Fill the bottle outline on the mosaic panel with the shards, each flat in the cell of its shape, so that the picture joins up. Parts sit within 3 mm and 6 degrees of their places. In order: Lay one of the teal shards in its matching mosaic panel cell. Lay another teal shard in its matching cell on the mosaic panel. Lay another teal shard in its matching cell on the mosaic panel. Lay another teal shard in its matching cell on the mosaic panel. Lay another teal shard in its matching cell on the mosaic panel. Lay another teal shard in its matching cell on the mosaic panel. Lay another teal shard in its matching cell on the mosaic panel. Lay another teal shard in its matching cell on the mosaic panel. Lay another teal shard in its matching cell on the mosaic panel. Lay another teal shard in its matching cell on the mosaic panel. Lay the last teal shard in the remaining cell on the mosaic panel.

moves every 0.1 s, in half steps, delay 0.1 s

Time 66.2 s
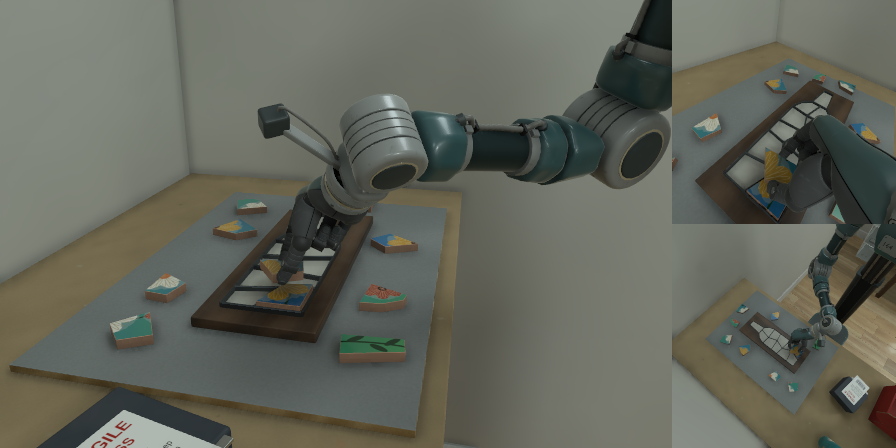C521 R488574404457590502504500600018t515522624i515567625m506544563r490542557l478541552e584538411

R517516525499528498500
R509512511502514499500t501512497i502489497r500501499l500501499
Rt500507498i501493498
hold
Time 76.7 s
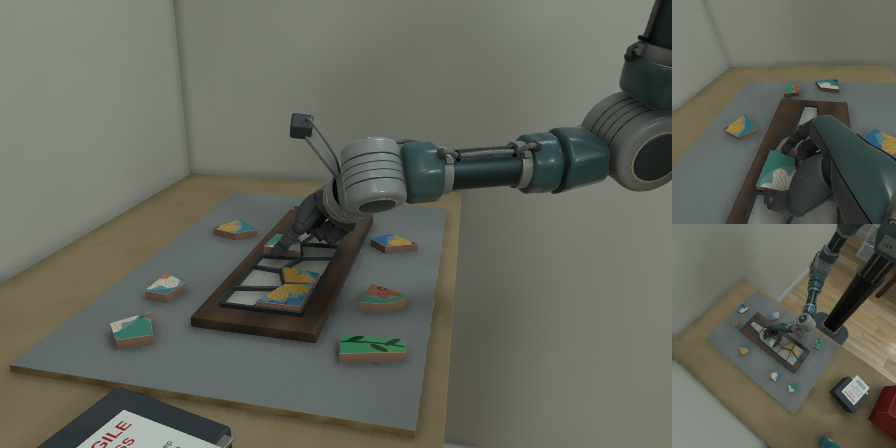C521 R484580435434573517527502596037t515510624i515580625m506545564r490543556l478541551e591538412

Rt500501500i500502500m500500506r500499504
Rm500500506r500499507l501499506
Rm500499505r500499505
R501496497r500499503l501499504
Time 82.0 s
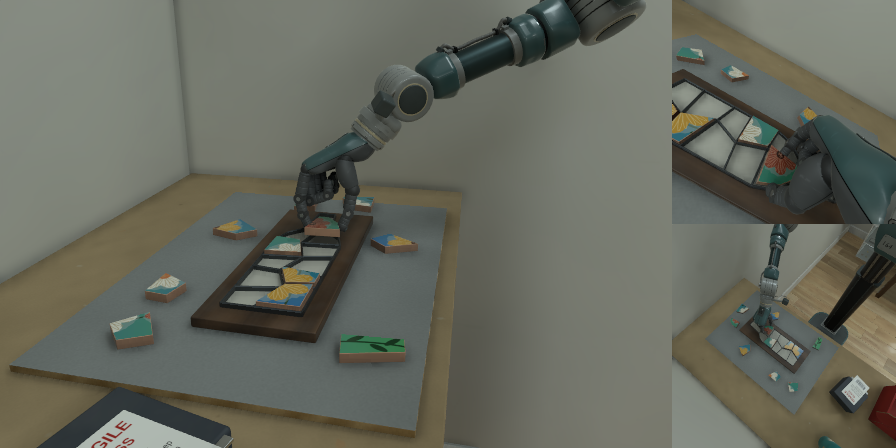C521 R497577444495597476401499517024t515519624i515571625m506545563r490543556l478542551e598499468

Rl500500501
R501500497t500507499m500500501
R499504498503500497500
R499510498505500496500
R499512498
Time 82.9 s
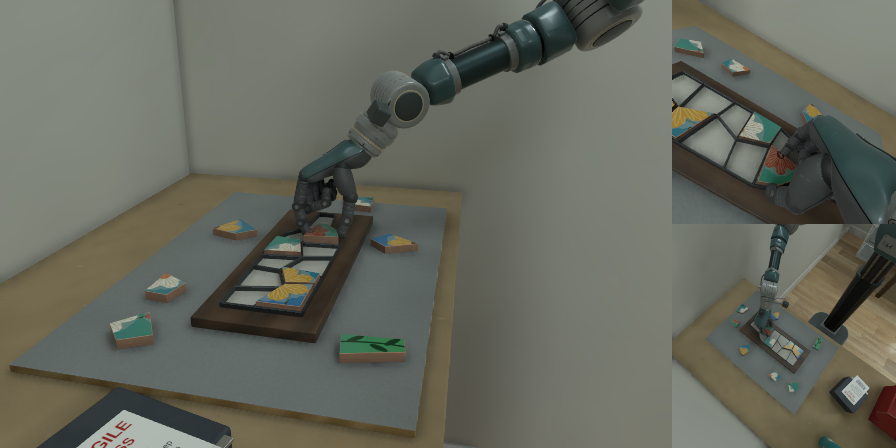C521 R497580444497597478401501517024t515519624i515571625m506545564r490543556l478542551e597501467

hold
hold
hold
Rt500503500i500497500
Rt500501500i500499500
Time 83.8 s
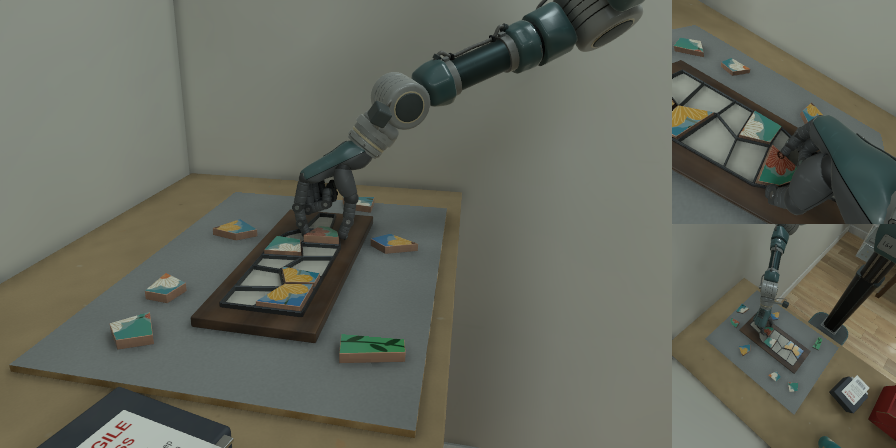C521 R497580444497597478401501517027t515517624i515573626m506545564r490543556l478542551e597501467

Rt500495500i500507500m500499504r500498503l501498502
Rt500497500m500500506r500499503l500499503
Rm500500506r500498506l501498505
Rm500500506r500499505
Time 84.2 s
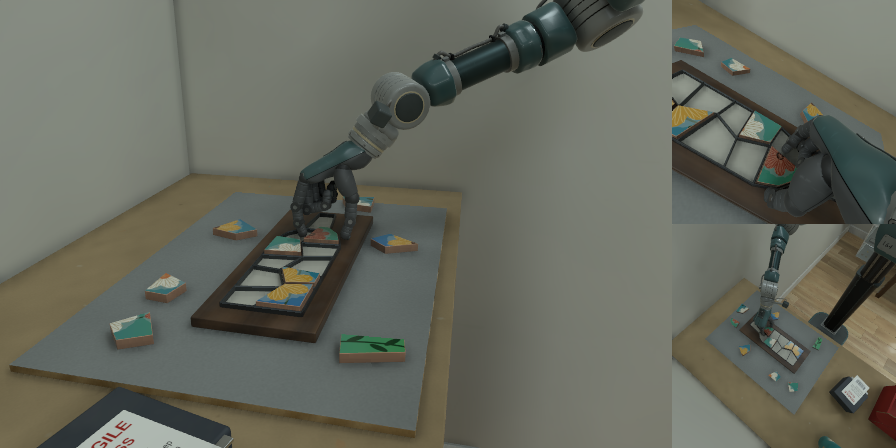C521 R497580444497597478401501517034t515513624i515580626m506544567r490542559l478541553e597501467

Rm500499504r500500504l500500502
R501496497m500499503r500500502l500500502
R501492497r500500502
R501484497l501499502
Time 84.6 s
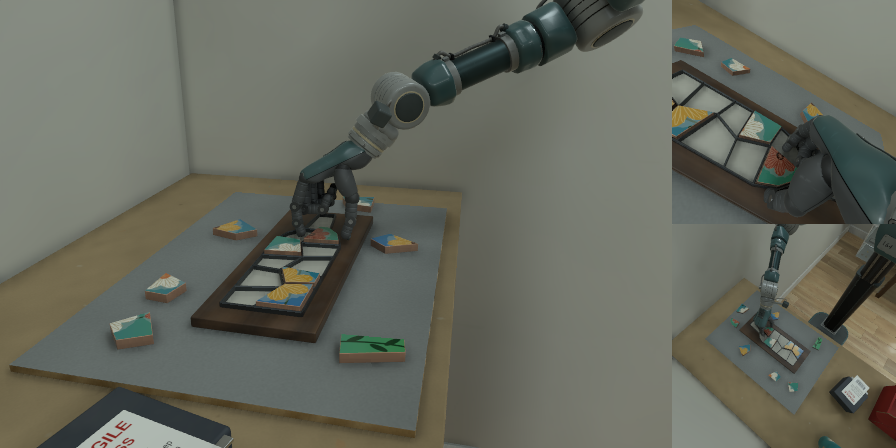C521 R497580444497597478401501517034t515512624i515581626m506543574r490541564l478540558e597501467

R498478494r500500502
R491474489498502501500r500499501
R474474478494504500500l500500501
R451476464490504502500
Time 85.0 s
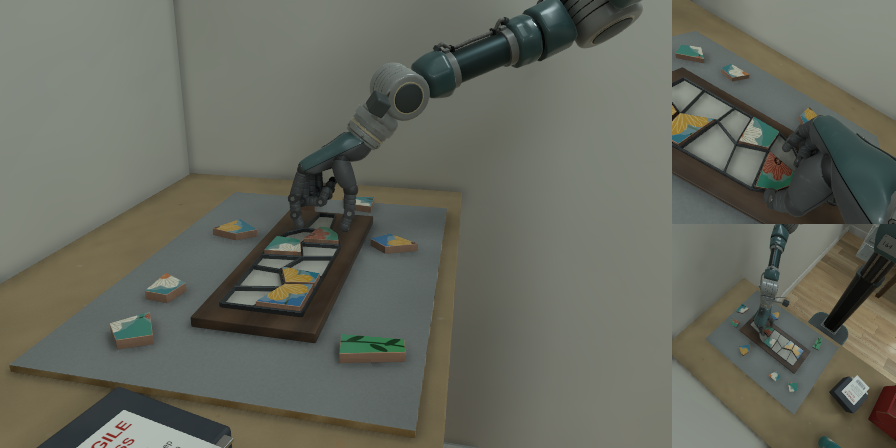C521 R496576443497597477402501518034t515512624i515581626m506543574r490541566l479539559e597500467

R429482449486504503500
R417490439484506504500
R410496433483508505500
R407498432481508506500
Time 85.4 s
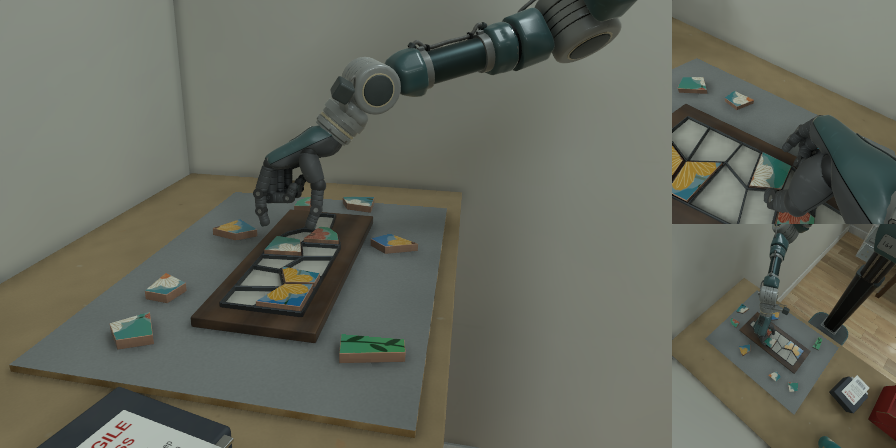C521 R479572432493594467402501522034t515512624i515581626m506543574r490540566l479539560e583509459

R407504432481508506500
R407510432482508508500
R415514436483508507500
R425516444485508506500
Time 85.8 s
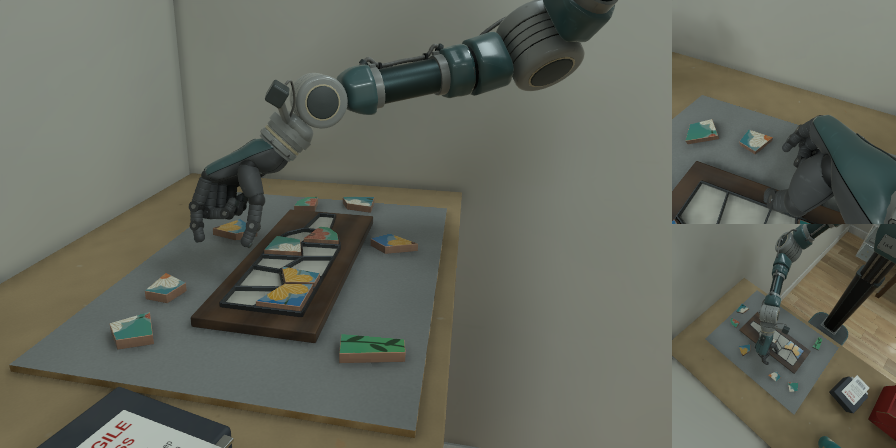C521 R461573419488589455404500526034t515513624i515581626m506543574r490540566l479539560e570514450

R441518457489506505500
R463520472493504503500
R483514485
R496506495
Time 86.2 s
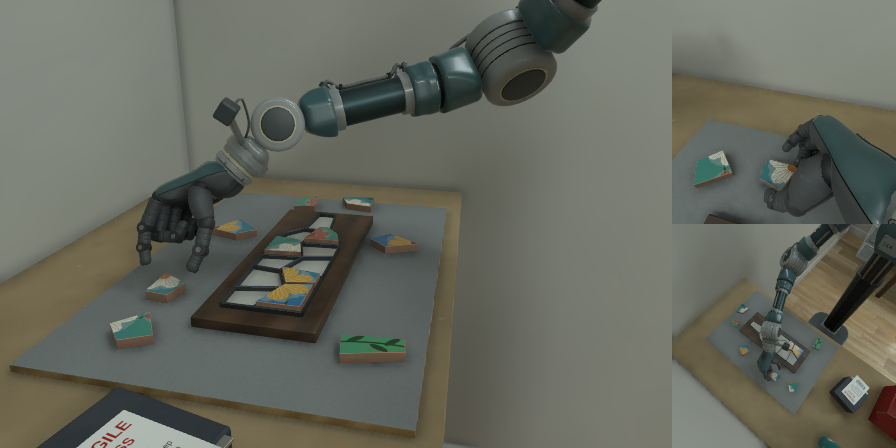C521 R448578409484584448405500530034t515513624i515581626m506543574r490540566l479539560e558517438

R501500497
hold
hold
R502516499501502502500t500505500i500495500e495500498
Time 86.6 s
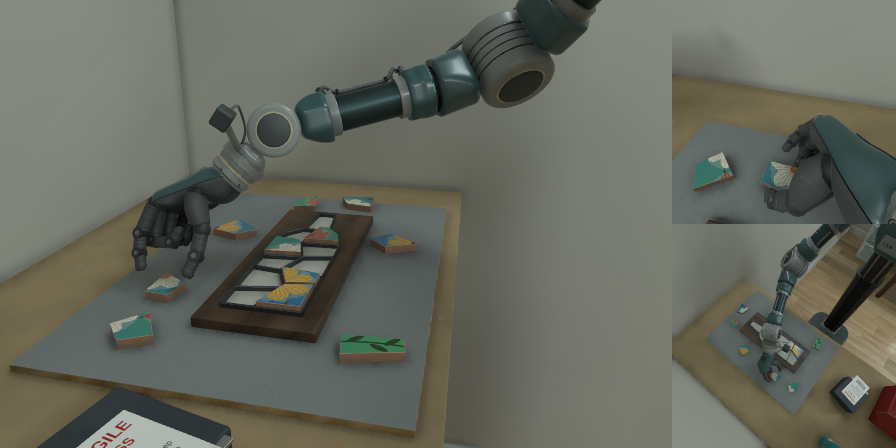C521 R447578409483584448405500531034t515513624i515581626m506543574r490540566l479539560e558517438

R502532499500504500500
R504530498500504500500t500505500i500495500
R503516497t500504500i500494500
R503510497t500504500i500494500
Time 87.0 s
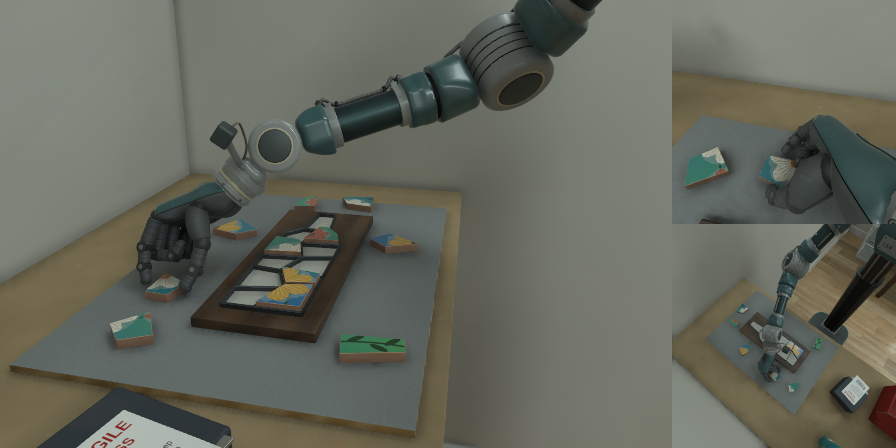C521 R447584409482584448405500533027t515518624i515575626m506543574r490540566l479539560e557518436

R501506497t500504500i500494500
R501504497t500504500i500494500
R501506497t500505500i500496500
Rt500506499i501493498l500500499
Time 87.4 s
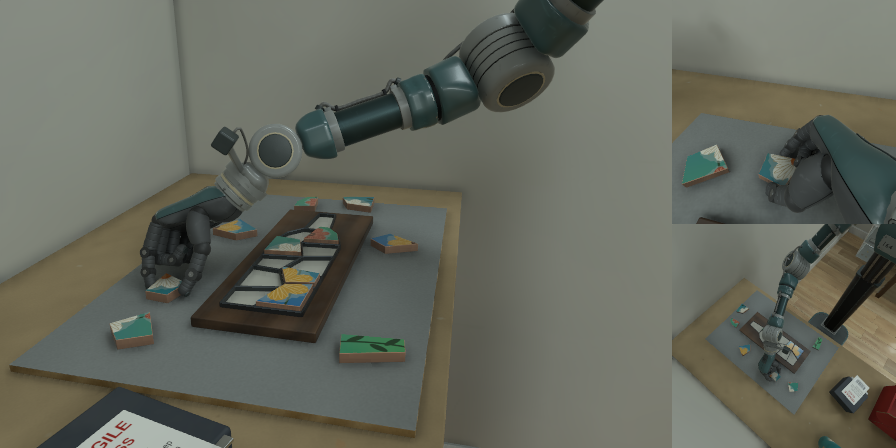C521 R447585409482584448406500533022t516519625i515569626m506543574r490540566l479539560e557518435

R503502497t500514497i502488496m500500497r500500497l501500498
R507488497500506500500t500520495i502483495l501500497
R513472499500512500500i502485496m500500497r500500497
R526462505500526500500t501516497i502486497m500500497r500500497l501500497
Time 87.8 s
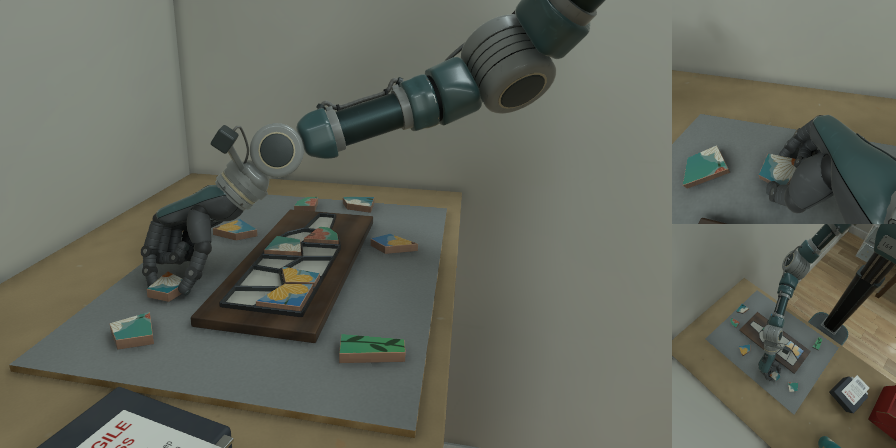C521 R448582410480584449407500537019t515521624i515568625m507543571r490540563l479539557e560519437

R538464508500538500500t501509498i501491498m500500497r500500497
R548468511500550500500m500500497r500500497l500500498
R554472515500562500500t501511498i501488497m500500497r500500497l500500498
R561480516502572499500t501514498i502486497m500500497l500500498
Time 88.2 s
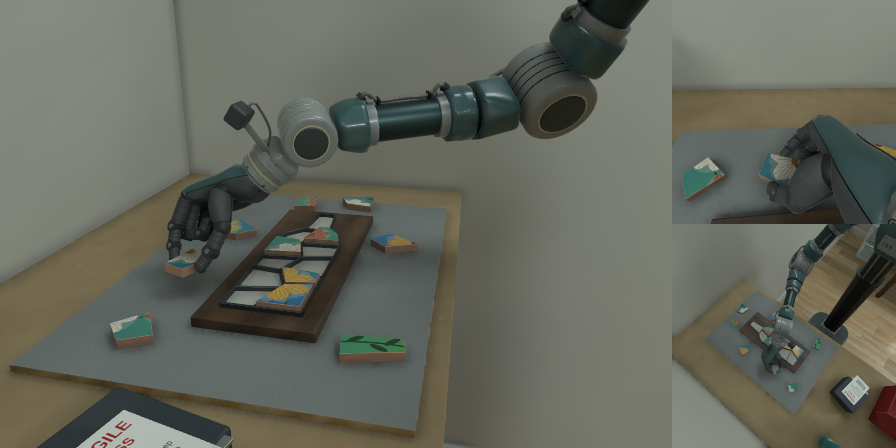C521 R455576412467584457421500561020t515521624i515569625m507543568r491540560l479539554e571526433

R566488518502578499500t502516497i503485496m500500497r500501498l500501498e560550404
R569492519500580500500t502518496i503483495e539528432
R566498518500580500500m500501498r499501499l500501499e516510470
R563502515502578499500r499501499l500501499e498504484
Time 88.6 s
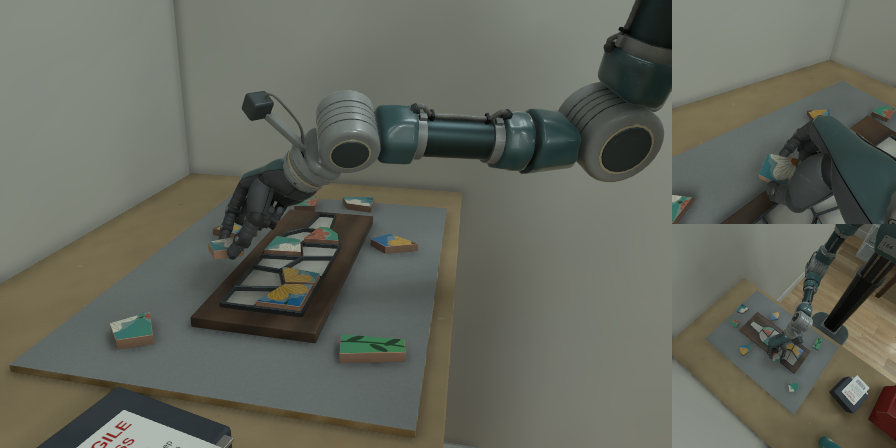C521 R469573418448584481466500594019t515521624i516568625m507543564r491540558l479540552e584536416

R557508511502572499500m500501499e485502489
R546510507500562500500e475496497
R532516504499544498500r500501499l500501499e474494506
R520516502501526497500e480494508
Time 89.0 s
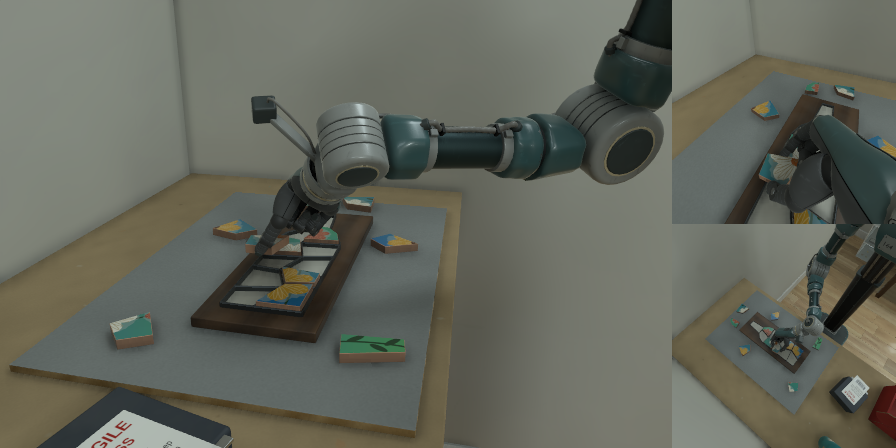C521 R479575422445583508515500599020t515521624i515568625m507545563r490541557l478541551e583537414

R511510500501512497500t501514497i501487497r500502499e489496505
Rt501509498i500492498
Rt501508499i500493499
hold
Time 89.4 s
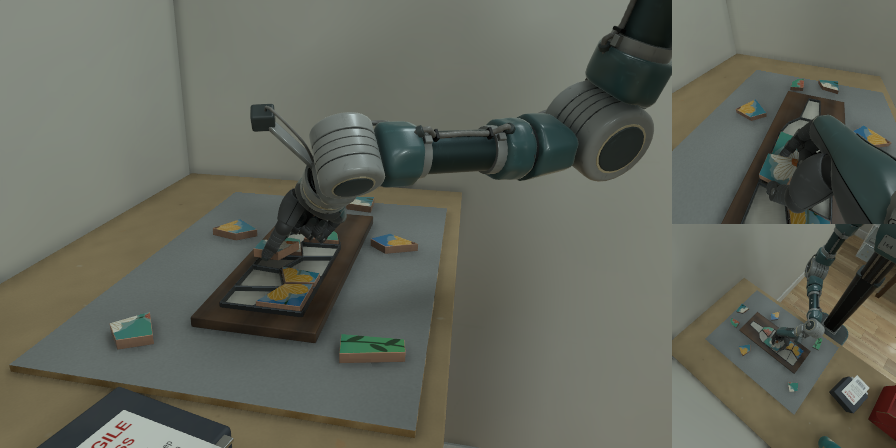C521 R481577422447584513523499597021t515521624i514569625m507545563r490543556l478542551e580536415

Ri501492498l500500501
Rr500500501
R501500497509498496500
R500502496525496492500
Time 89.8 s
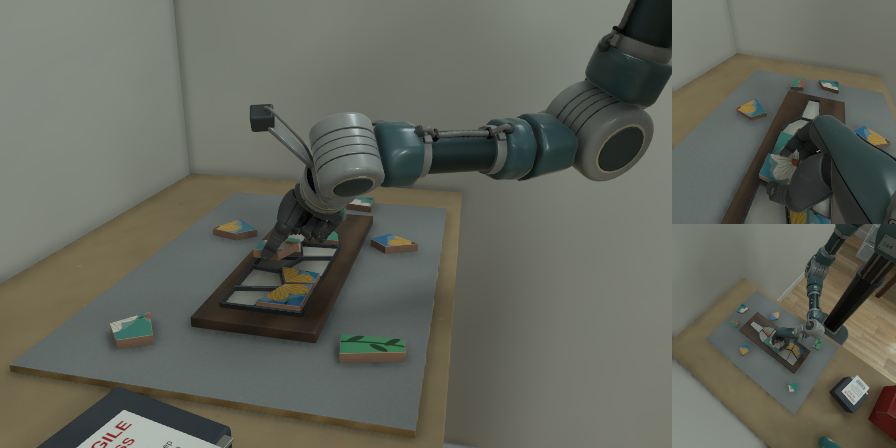C521 R481577422448584515522497597021t515521624i514569625m507545563r490543557l478542551e580536415

R500506494523496493500
R500508496512498497500
R502508499
R502506499
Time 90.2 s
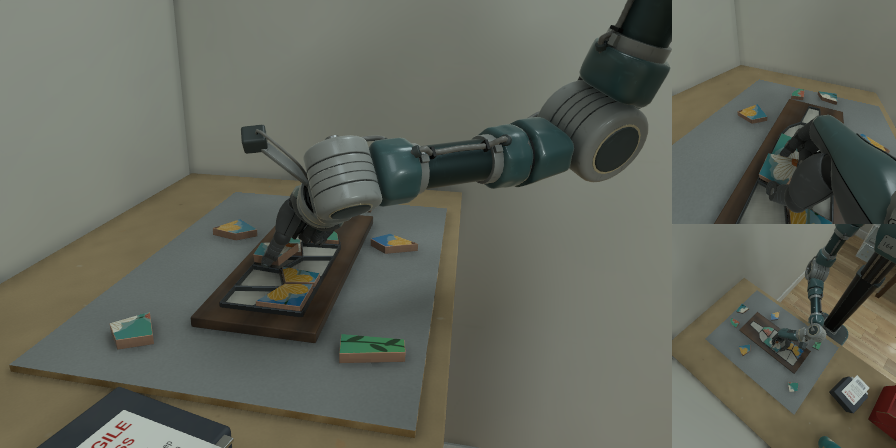C521 R481578422450584523520486597021t515521624i514569625m507545563r490543557l478542552e578536414

R501504497
R501502497
hold
Rl501500500
Rt501510498i502490498
Rt501512498i502488498r500500499
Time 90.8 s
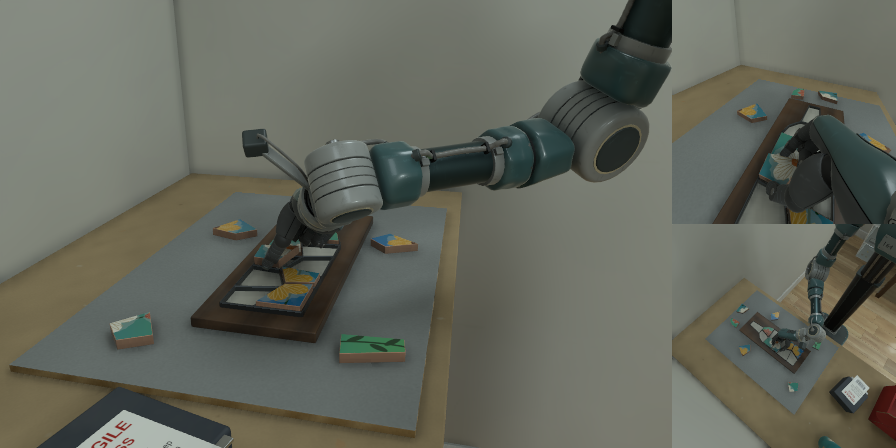C521 R481579422450583523520486597021t515521624i515569625m507545563r490543557l478542552e578536414

hold
Rt500505499i500495499
Rt500499500i499500500r500500501
Rt500499500i500501500
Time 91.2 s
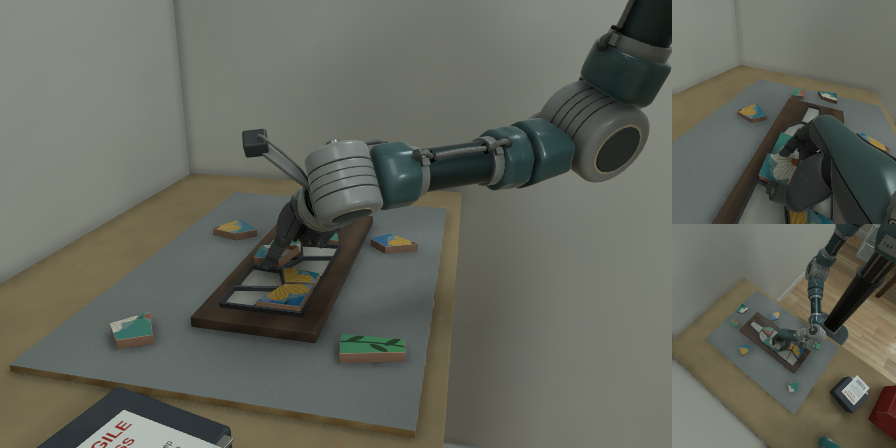C521 R481579422450583523520486597021t515520624i515569626m507545563r490543556l478542551e578536414

Rt500498500i500502500
Rt500498500i500503500
Rt500496500i499505500
Rt500492500i500514500m500499505r500498503l500499501
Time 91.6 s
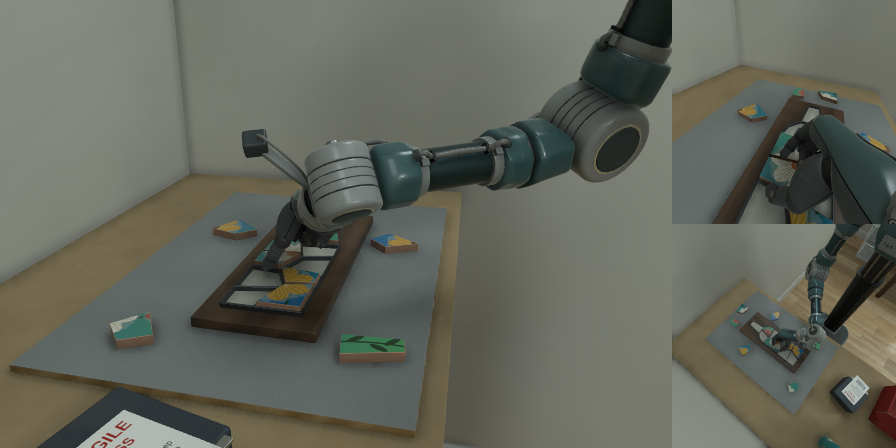C521 R481579422450583523520486597025t515518624i515570625m507545563r490543557l478542552e578536414

Rt500488500i500521499m500498507r500499504l501498505
Ri501521499m500499507r500500504l500499504
Rt500495500i500508500m500500506r500500504l500499502
Ri500498501r500500502l500500502
